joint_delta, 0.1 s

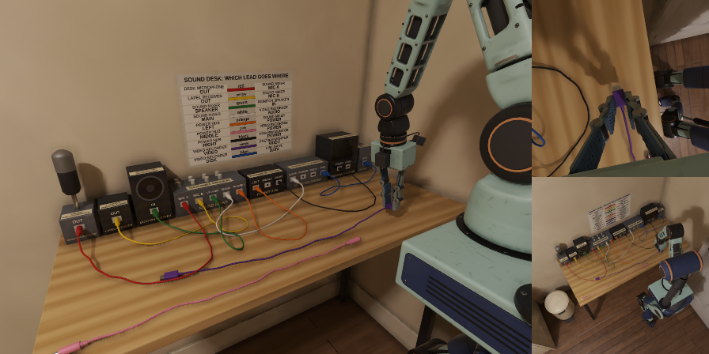R joints 10 24 -7 134 -19 20 87, 362 -147 63, 1 -17 -98, -100 -7 0, 19. Torso joints 316. Base. Camera -136 512 437, 83 -43 -36, -46 -89 -2

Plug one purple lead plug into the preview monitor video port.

R552496543456499532397490 B500500500
